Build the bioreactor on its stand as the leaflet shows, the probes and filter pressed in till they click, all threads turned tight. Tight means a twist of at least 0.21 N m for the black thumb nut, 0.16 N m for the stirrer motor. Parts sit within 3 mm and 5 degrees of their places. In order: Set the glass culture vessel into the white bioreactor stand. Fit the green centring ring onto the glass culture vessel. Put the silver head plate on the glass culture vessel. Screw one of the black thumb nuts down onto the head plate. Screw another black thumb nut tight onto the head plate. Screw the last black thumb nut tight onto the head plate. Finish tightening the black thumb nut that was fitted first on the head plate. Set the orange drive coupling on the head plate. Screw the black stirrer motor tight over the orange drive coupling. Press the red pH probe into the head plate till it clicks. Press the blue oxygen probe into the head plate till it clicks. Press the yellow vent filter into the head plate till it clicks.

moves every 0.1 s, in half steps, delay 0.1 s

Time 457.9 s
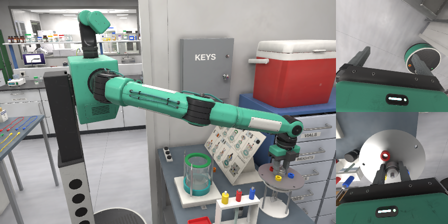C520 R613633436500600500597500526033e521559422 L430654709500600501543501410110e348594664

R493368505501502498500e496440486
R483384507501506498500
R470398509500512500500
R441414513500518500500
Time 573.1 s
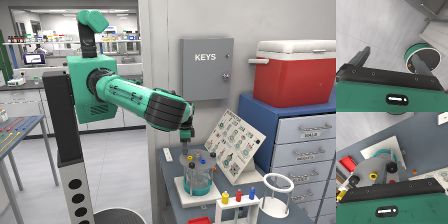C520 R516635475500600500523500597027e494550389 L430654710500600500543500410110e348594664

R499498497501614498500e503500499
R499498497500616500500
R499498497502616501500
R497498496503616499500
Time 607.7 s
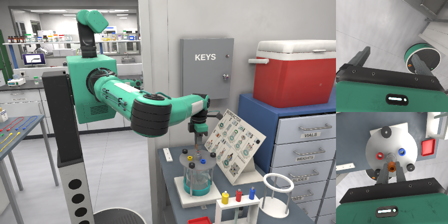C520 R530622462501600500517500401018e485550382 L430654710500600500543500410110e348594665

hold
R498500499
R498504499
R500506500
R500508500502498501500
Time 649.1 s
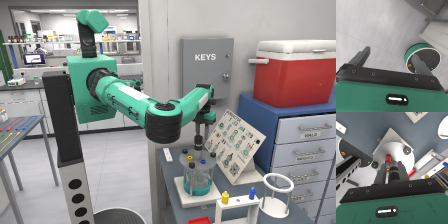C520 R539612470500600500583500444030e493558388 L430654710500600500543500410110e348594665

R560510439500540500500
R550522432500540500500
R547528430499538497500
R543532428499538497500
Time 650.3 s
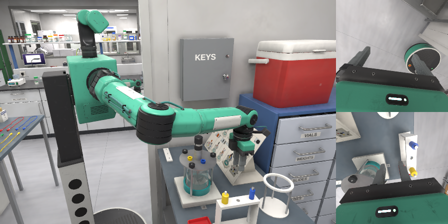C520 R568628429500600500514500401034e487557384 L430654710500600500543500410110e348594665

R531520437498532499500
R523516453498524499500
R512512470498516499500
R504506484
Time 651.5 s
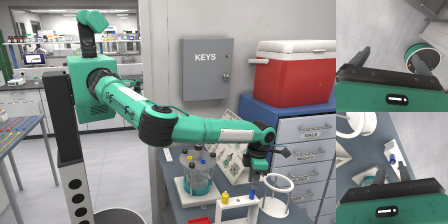C520 R576637414500600500488500401034e490561386 L430654710500600501543501410110e348594665

R498534499
R498522499
R496512500
hold
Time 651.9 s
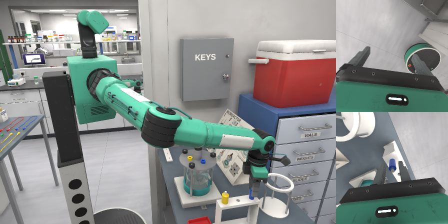C520 R576644414500600500488500401034e491561387 L430654710500600501543501410110e348594665

R498498499
R498498499500500500466
hold
hold
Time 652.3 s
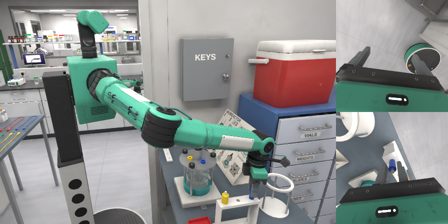C520 R576644414500600500488500401018e491561387 L430654710500600501543501410110e348594665

hold
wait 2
R498478499
R498456499
R498426499
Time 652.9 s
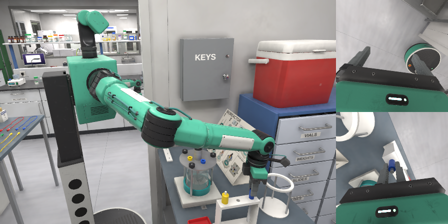C520 R577642413500600500488500401018e490560386 L430654710500600501543501410110e348594665

R497404501
R497392501
R496392503500502500500
R494400508500508500500
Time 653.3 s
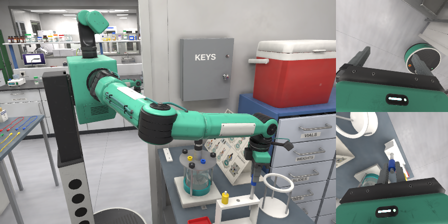C520 R576625414500600500488500401018e488557384 L430654710500600501543501410110e348594665

R483410514500514500500
R463426535502522501500
R442440553500528500500
R430456567500532500500
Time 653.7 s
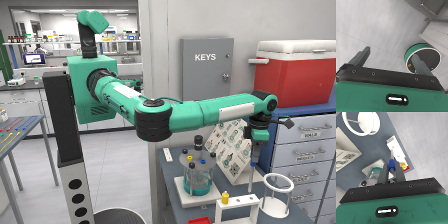C520 R573607417500600500479500402018e486554382 L430654709500600501543501410110e348594665

R425468571500532500500
R424474573502532501500
R424476573502532501500
R424478573502532501500
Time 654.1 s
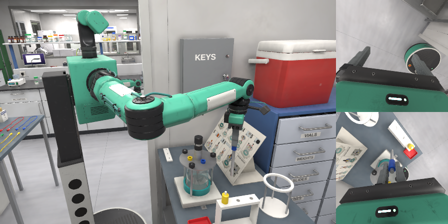C520 R558599432501600500457500410018e481551379 L430654710500600501543501410110e348594665

R424482573502532501500
R429484569500530500500
R436488561500526500500
R452494547502520501500
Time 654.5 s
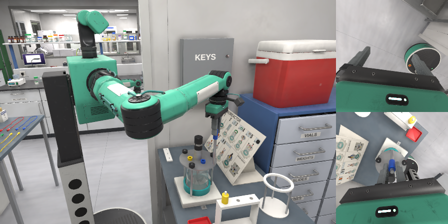C520 R543595446501600499438500422018e479550379 L430654710500600500543501410110e348594665

R468500530502512501500
R483502514502506501500
hold
hold
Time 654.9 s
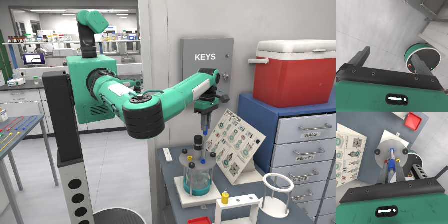C520 R536595454500600500430500428018e480550379 L430654710500600500543500410110e348594665

hold
R495506502
R494514503
R494520503
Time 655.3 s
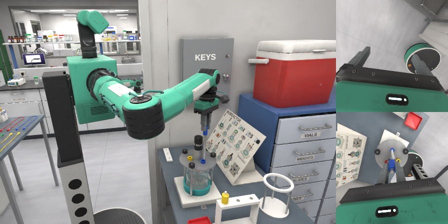C520 R536596454500600500430500429018e480550379 L430654710500600500543500410110e348594665

R497526501
R498542499
R498558499
R496570498
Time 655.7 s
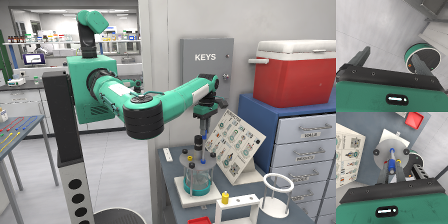C520 R535604454500600500430500429018e480551379 L430654710500600500543500410110e348594665

R496574498
R498574499
R498576499
R499570497
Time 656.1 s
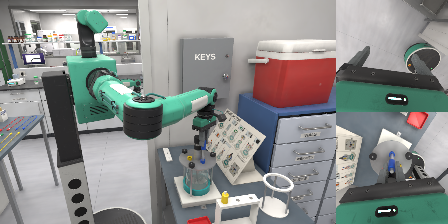C520 R535617454501600500430501429018e481552379 L429654710500600500543500410110e348594665

R498558499
R498546499
R498536499
R498524499
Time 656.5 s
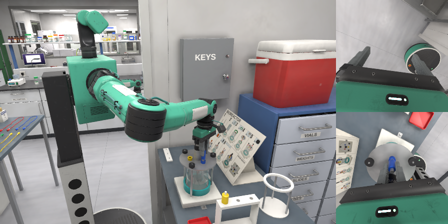C520 R535626454500600500430500429018e481553380 L430654710500600500543500410110e348594665

R498512499
R498504499
R498496499
hold
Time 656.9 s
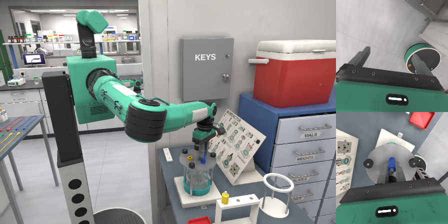C520 R535627454500600500430500429018e482554380 L430654710500600500543500410110e348594665

hold
hold
hold
hold
R498496499500500500512
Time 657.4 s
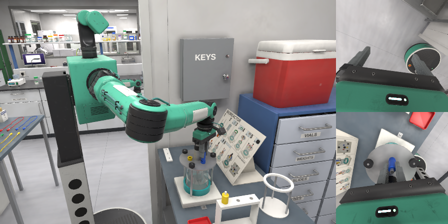C520 R535627454500600500430500429018e481553380 L430654710500600500543501410110e348594665

hold
hold
hold
hold
hold
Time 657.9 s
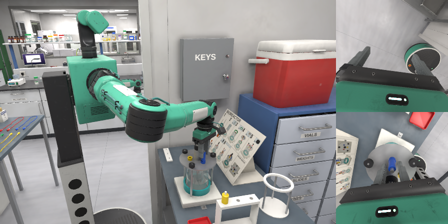C520 R535627454500600500430500429030e481553380 L430654710500600500543501410110e348594665

R498478499
R498456499500498500500
R501446494500490500500
R504448484500482500500
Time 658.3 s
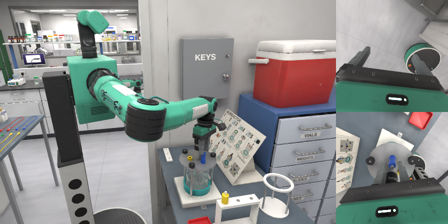C520 R536620454500600500432500427030e480552379 L430654710500600500543500410110e348594665

R509458471500472500500
R512472461500466500508
R510488451499462502500
R512498448500462500500
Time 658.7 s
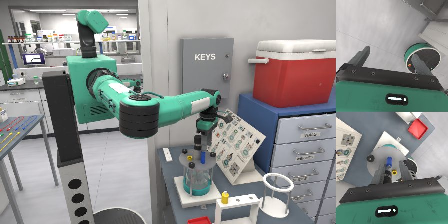C520 R538614447500600500451500413038e476549377 L430654710500600500543500410110e348594665

R511508447500462500500
R510514448500462500500
R510518448500462500500
R510520451500462500500
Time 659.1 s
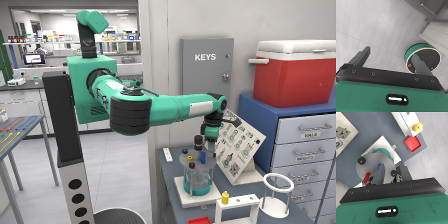C520 R540616437500600500473500404038e472546375 L430654710500600500543500410110e348594665

R510520451500462500500
R509522453500462500500e491500495
R509524453500462500500
R509524453500462500500
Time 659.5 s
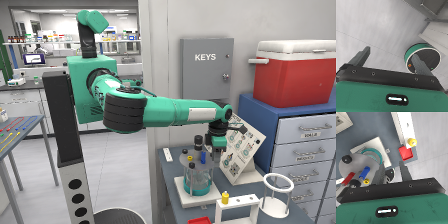C520 R543621427500600500501500400038e469544374 L430654710500600500543500410110e348594665

R509526453500462500500
R509524455500462500500
R510526456500462500500
R510526456500462500500
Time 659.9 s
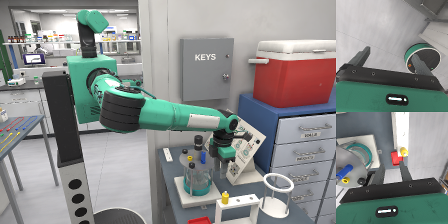C520 R546627417500600500531500405038e468543374 L430654710500600500543500410110e348594665

R510526460500466500500
R507524465498470499500
R504520475498476499500
R501512485500484500500
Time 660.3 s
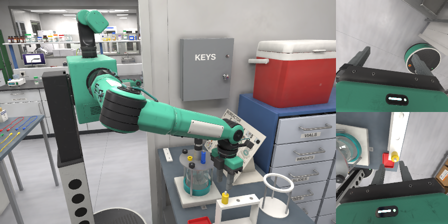C520 R548632410500600500550500413038e468543374 L430654710500600500543501410110e348594665

R499504493500492500500
R499500497
hold
hold
R502512501
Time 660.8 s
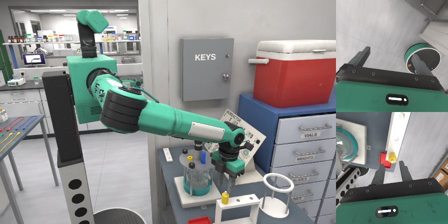C520 R548634409500600500555500416038e469543374 L430654710500600500543501410110e348594665

R504526500
R504538500
R502540501
R499536502
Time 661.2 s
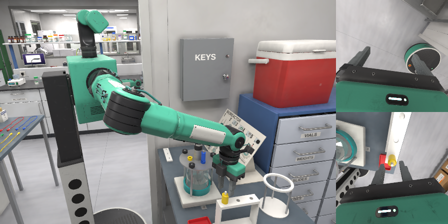C520 R549640409500600500554500416038e472546375 L430654710500600501543501410110e348594665

R498524499501500498500
R496512498
hold
hold
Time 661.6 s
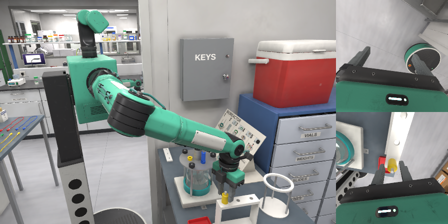C520 R549644409500600500554500416038e473547375 L430654710500600501543501410110e348594665

R498498499500500500462
hold
hold
hold
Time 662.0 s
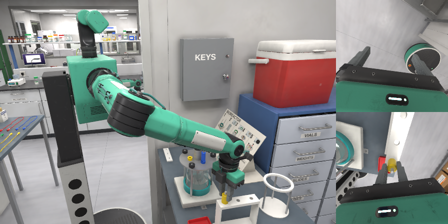C520 R549644409500600500554500416024e473547375 L430654710500600501543501410110e348594665

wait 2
R497476501
R497454501500498500500
R495446504500486500500
R493454510500472500500
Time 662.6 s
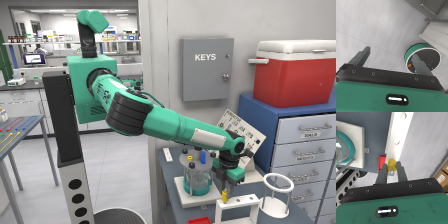C520 R549639409500600500556500417024e470545375 L430654709500600501543501410110e348594665

R487462516500462500500
R483466518500460500500
R479468518500460500500
R478470520502460501500e487496495
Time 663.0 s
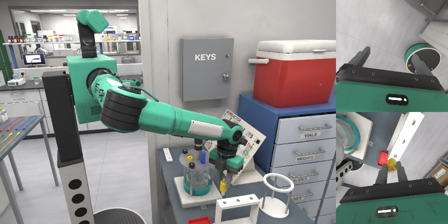C520 R546631412501600500576499435024e467542374 L430654710500600501543501410110e348594665

R477474522502460501500e488498496
R474476522499460502500e490498497
R472478523499460502500e490494497
R473478524502460501500e488496496
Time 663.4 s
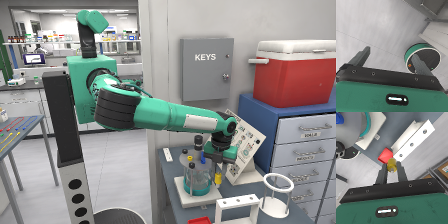C520 R542626417500600500592500460024e464541373 L430654710500600500543501410110e348594665

R473480524502462501500
R472484523500462500500
R471484525500460500500
R471484525500460500500
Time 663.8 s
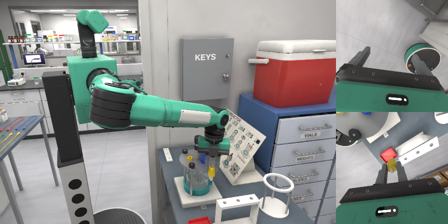C520 R536622422500600500599500487024e462539372 L430654710500600501543501410110e348594665

R472486526500460500500
R472488526500460500500
R471488528501462503500
R471488528501462503500
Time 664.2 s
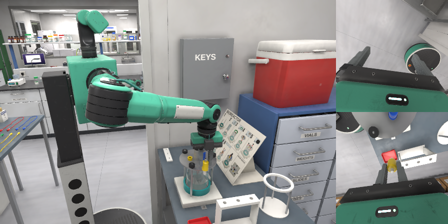C520 R531619428501600500599499516024e461538372 L430654710500600500543501410110e348594665

R473490529500460500500
R473492529500460500500
R472492530500460500500
R474492531502460501500
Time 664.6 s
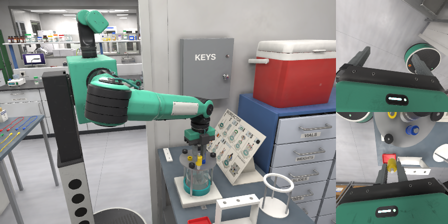C520 R525618434500600500590500544024e460538372 L430654710500600500543501410110e348594665

R476494532502460501500
R478496533500462500500
R479496534500462500500
R481496535500460500500
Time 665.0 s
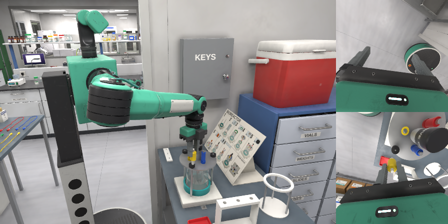C520 R521617441500600500574500567024e462539372 L430654710500600500543501410110e348594665

R485498537500460500500
R486500538500460500500
R492500536501460503500
R495502538501460503500
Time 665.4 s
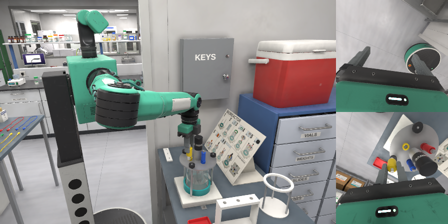C520 R518616449500600500551500586024e468542374 L430654710500600500543500410110e348594665

R502504539500462500500
R507506538501462498500
R510506533500464500500
R511508526500468500500
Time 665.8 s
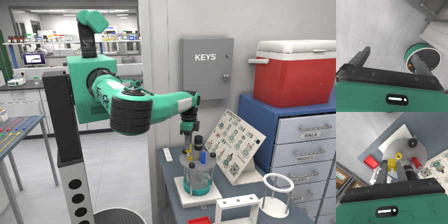C520 R519618457500600500525500597024e476548377 L430654710500600500543500410110e348594665

R509508516500474500500
R507506508500482500500
R503502504
hold
